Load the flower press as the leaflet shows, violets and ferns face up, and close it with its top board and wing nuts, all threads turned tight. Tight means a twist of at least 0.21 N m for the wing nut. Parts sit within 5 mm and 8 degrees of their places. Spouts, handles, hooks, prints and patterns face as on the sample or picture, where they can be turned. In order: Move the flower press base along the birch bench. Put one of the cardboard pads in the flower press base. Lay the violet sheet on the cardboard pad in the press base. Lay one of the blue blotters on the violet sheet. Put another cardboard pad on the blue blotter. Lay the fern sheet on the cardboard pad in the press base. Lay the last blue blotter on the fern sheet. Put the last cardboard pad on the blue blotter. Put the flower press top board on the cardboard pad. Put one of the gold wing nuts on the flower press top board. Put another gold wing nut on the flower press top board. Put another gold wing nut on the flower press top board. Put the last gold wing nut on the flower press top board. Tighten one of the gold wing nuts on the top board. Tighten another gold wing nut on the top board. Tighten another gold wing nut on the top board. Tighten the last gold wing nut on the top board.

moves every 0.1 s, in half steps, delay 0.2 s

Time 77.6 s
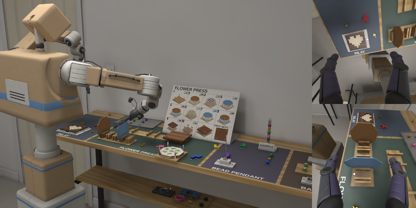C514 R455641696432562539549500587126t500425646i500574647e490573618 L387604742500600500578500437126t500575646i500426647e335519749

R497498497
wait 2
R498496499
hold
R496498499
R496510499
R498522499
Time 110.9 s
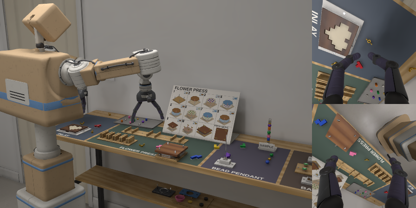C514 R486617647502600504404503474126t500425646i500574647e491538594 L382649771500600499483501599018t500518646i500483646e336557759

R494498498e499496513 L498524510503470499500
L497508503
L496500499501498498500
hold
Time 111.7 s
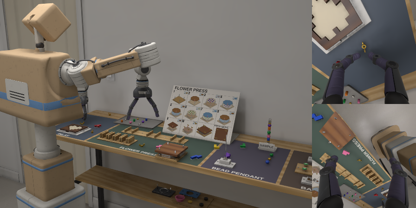C514 R484616647500600500405500468126t500425646i500574647e491536596 L382657775500600500451500587018t500518646i500483646e336562759

hold
R496496499
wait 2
L496498499500490500500
L496500500500480500500
L495504502500474500500
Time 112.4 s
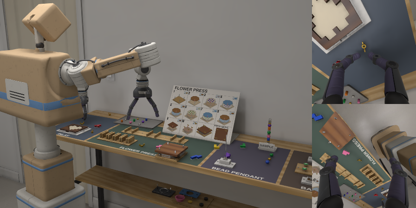C514 R483616647500600500405500468126t500425646i500574647e491536596 L382657775500600500449500586018t500518646i500483646e336562759

L495510502500476500500
L496518500500484500500
L498524499500492500500
L499524497500496500500
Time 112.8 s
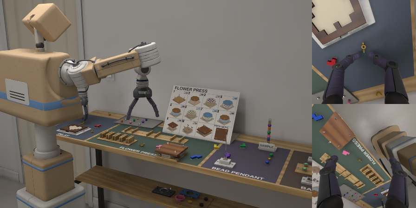C514 R483616647500600500405500468126t500425646i500574647e491536596 L381660776500600500435500576018t500518646i500483646e337565758

L497520497
L496510499
hold
hold
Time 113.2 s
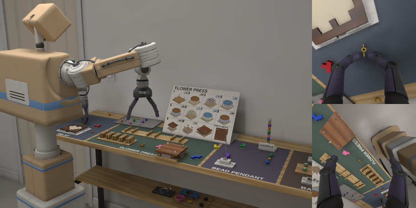C514 R484616647500600500405500468126t500425646i500574647e491536596 L381664776500600500434500575018t500518646i500483646e338568757

hold
hold
hold
L499496497
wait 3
L496498499t500495500i500505500
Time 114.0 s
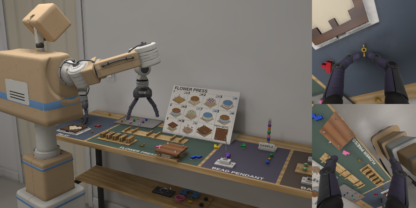C514 R484616647500600500405500468126t500425646i500574647e491536596 L382664776500600500434500575018t500518646i500483646e338568757

hold
Lt500495500i500505500
Lt500495500i500505500
Lt500495500i500505500
Lt500495500i500505500
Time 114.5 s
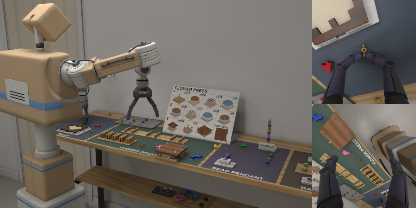C514 R483616647500600500405500468126t500425646i500574647e491536596 L381664776500600500434500575006t500511646i500489647e338568757

Lt500495500i500505500
Lt500497499i500505498
Lt500493496i500512494
Lt500489493i500519489
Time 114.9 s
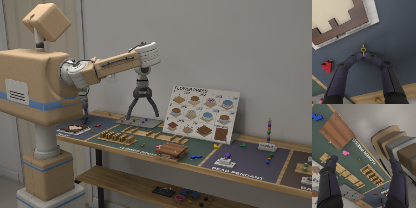C514 R484616647500600500405500468126t500425646i500574647e491536596 L381664776500600500434500575000t500508647i500491648e338568757

Lt500488493
Lt500487494i500519491
Li500518491
hold
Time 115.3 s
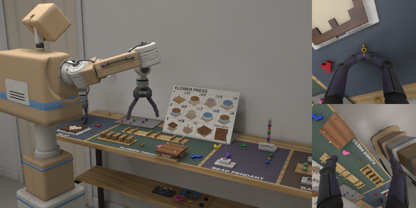C514 R483616647500600500405500468126t500425646i500574647e491536596 L381664776500600500434500575000t500507645i500493646e338568757

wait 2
L496490499
L496480499
L496460499
L499442497
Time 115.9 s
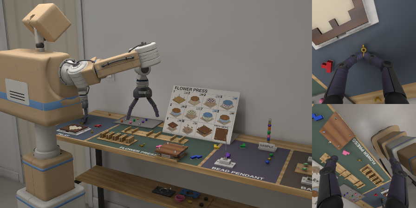C514 R484616647500600500405500468126t500425646i500574647e491536596 L381663776500600500434500575000t500507646i500493646e337567758

L499430497
L496432499e495456502
L496450499e502460501
L496472499e507472498
